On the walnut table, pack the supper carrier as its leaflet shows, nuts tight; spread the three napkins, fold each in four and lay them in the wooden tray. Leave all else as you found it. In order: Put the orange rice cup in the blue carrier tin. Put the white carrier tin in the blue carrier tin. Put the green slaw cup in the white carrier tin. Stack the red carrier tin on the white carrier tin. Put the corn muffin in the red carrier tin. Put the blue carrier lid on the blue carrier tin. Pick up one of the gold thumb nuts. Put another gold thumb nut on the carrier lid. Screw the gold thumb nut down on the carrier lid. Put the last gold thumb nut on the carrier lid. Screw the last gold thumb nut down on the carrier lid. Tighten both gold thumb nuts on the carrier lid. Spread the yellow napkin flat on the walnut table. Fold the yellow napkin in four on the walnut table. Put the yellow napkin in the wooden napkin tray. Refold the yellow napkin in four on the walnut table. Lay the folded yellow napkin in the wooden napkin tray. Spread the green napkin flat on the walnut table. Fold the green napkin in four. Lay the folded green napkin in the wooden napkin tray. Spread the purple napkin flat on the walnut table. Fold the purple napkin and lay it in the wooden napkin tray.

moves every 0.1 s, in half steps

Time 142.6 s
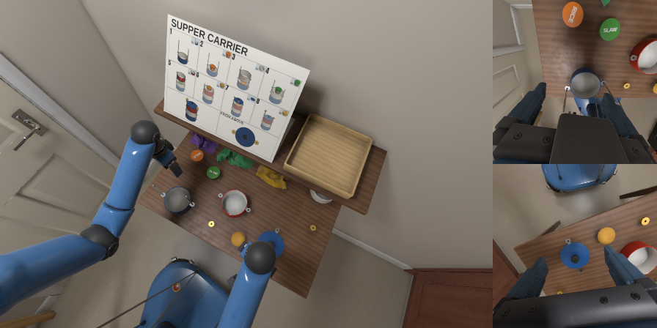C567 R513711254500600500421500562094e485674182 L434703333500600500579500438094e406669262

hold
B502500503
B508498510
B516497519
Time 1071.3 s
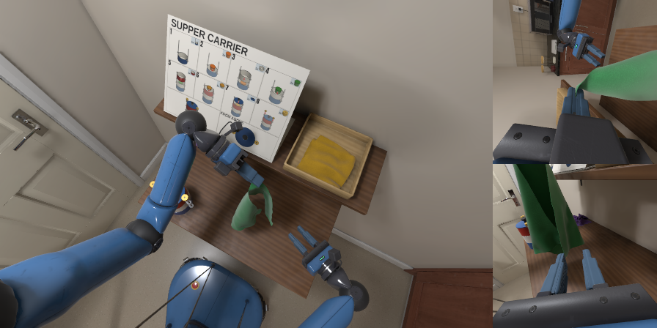C567 R544700276442531575579500561028e516673182 L514653300575546453463588529002e437664266

hold
hold
hold
hold
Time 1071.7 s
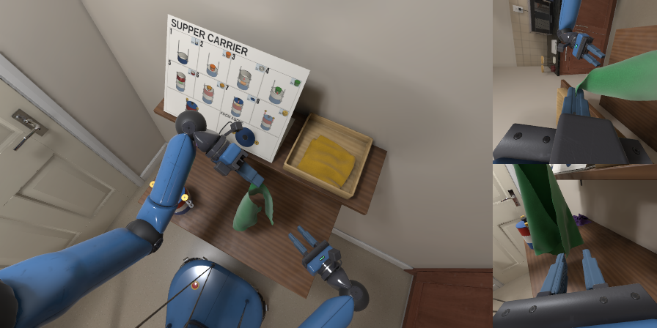C567 R544700276442531575579500561028e516673182 L514653300575546453463588529002e437664266

hold
hold
hold
hold
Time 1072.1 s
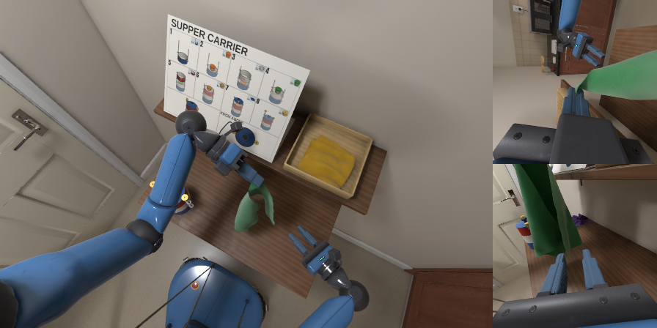C567 R544700276442531575579500561028e516673182 L514653300575546453463588529002e437664266

hold
hold
hold
hold
R497502501
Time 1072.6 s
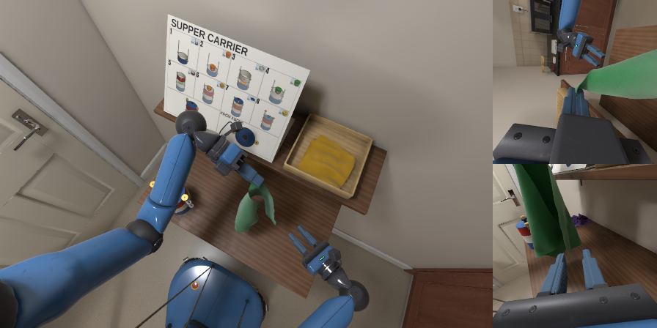C567 R544700276442531575579500561028e516673182 L514653300575546453463588529002e437664266

R492508503
R487514505500502500500
R482518505500504500500
R480522506
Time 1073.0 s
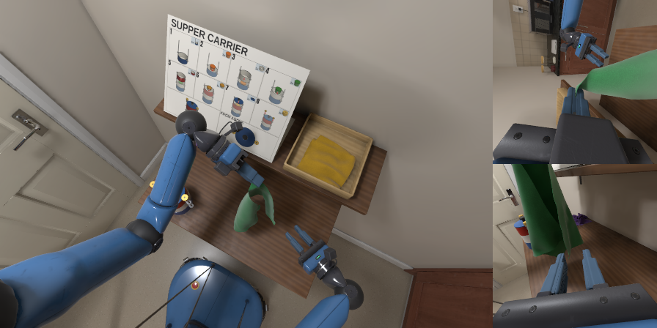C567 R542703277443531576580500560028e514673181 L514653300575546453463588529002e437664266

R477524507500504500500
R479524508
R479524508500502500497
R479522508500504500497
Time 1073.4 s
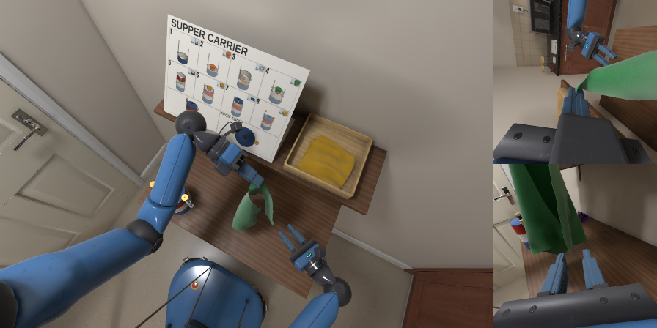C567 R538708278445531577581500558028e513673180 L514653300575546453463588529002e437664266

R479522508500504500497
R482518509
R484512510
R487508514
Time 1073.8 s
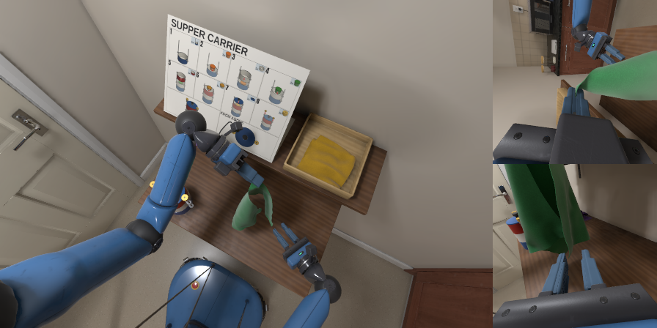C567 R533713281446531578582500557025e512673179 L514653300575546453463588529002e437664266

R489506515
R491506515
R491506515
R489506515
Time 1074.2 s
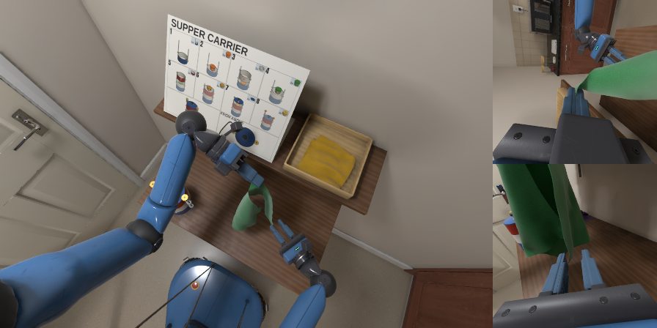C567 R530714284446531578582500557025e513673180 L514653300575546453463588529002e437664266

R489506515
R489504515
R490504513
R493504510
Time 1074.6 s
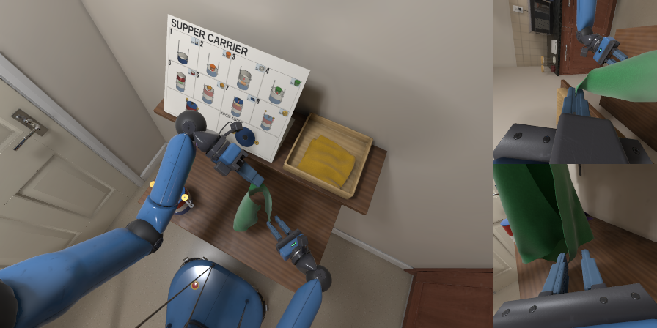C567 R528715287446531578582500557025e514673181 L514653300575546453463588529002e437664266

R497502507
hold
hold
hold
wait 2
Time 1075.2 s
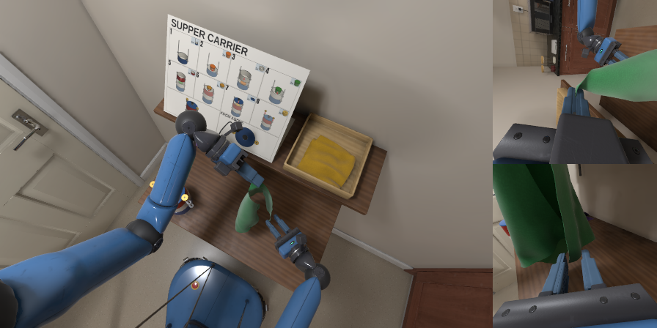C567 R527716288446531578582500557025e514673181 L514653300575546453463588529002e437664266

hold
R501500498500502500500
R501498498500502500503
R500498496500504500500
